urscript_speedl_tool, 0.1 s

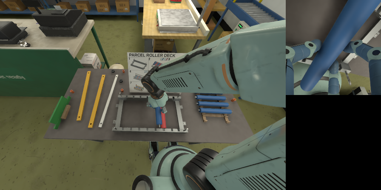R 95 513 217, 21 98 1, 98 -21 1, 36, tips 0 -29 147, 20 13 146, -22 13 146. Base. Head 1 60. Camera 645, 0 87 50, 100 0 0

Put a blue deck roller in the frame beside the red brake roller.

speedl(in_tool([-0.005, -0.047, 0.116, 0.00, 0.00, 0.00]), a=5)
rq_move(216)
set_thumb([0.000, 0.000, 0.000])
set_index([0.000, 0.000, 0.000])
set_middle([0.000, 0.000, 0.000])
set_base([0.000, 0.000, 0.00])
set_head([0.00, 0.00])
